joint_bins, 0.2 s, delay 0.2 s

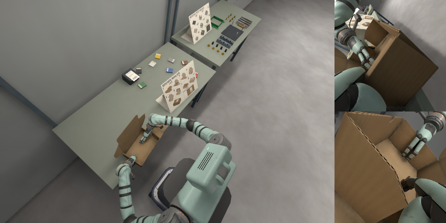R joints 43 29 -35 71 101 -83 -44, 500 -109 778, 3 1 -100, -4 100 1, 81, tips 11 -31 90, 17 108 91, 3 111 90. L joints 28 33 -32 99 80 -74 -24, 454 105 799, 17 -1 -98, -19 98 -5, 19, tips 15 -26 105, 20 -57 107, 2 -58 106. Torso joints 263. Base. Camera 203 233 2045, 22 -44 -87, -78 -61 11

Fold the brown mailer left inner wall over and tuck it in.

128 128 128 128 128 128 128 255 128 128 128 128 128 128 128 128 128 127 127 128 127 125 131 125 198 128 133 128 128 123 127 128 123 127 128 128 128 128
